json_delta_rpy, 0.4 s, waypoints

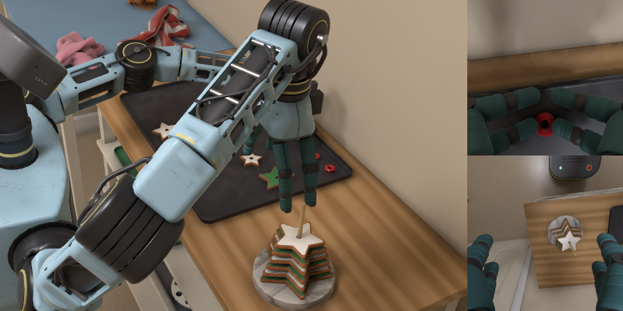R 398 -258 370, 0 0 -100, 0 100 0, 112, tips 19 -66 131, 19 66 131, -19 66 131, -19 -66 131. L 746 254 14, 54 -2 -84, -3 -100 0, 9, tips 19 13 108, 19 -12 108, -19 -15 109, -19 15 109. Base. Camera 73 -852 912, 31 73 -61, 93 -37 4

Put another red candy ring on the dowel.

{"right": {"position": {"x": -0.1, "y": -0.6, "z": -0.1}}, "left": {"position": {"x": -3.6, "y": -8.2, "z": 28.6}, "rotation": {"roll": 0.2, "pitch": -0.2, "yaw": 0.2}, "grip": 0.04, "thumb": {"thumb_x": 0.0, "thumb_y": -2.4, "thumb_z": -1.2}, "index": {"index_x": 0.0, "index_y": 3.6, "index_z": -2.3}, "middle": {"middle_x": 0.0, "middle_y": 6.0, "middle_z": -3.1}, "ring": {"ring_x": 0.0, "ring_y": -5.7, "ring_z": -3.0}}, "base": {"forward": 0.2, "left": -0.4, "turn_left": 0.0}}
